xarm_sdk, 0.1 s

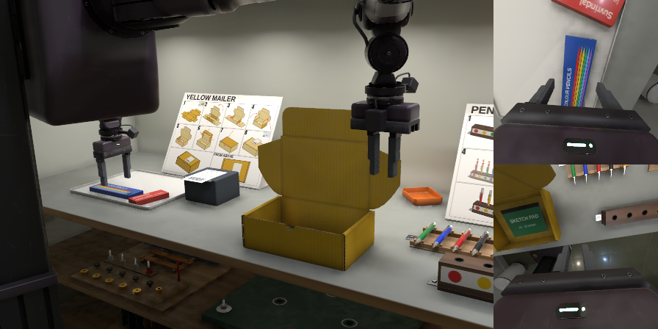R 498 -237 1012, 0 0 -100, 26 -97 0, 24. L 302 633 854, 0 0 -100, -93 -36 0, 82. Base. Camera -215 -847 1264, 54 80 -25, 82 -57 -5
right.set_servo_cartesian([497.9, -236.8, 1012.4, 179.9, 0.1, 15.1])
right.set_gripper_position(188)
left.set_servo_cartesian([301.7, 632.9, 853.8, 180.0, 0.0, -68.7])
left.set_gripper_position(634)
base.move(0.0, 0.0, 0.0)

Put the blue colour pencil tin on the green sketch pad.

right.set_servo_cartesian([498.0, -236.5, 1012.4, 180.0, 0.0, 15.1])
left.set_servo_cartesian([301.6, 634.5, 849.7, 179.9, 0.0, -69.1])
base.move(0.1, -0.2, 0.0)
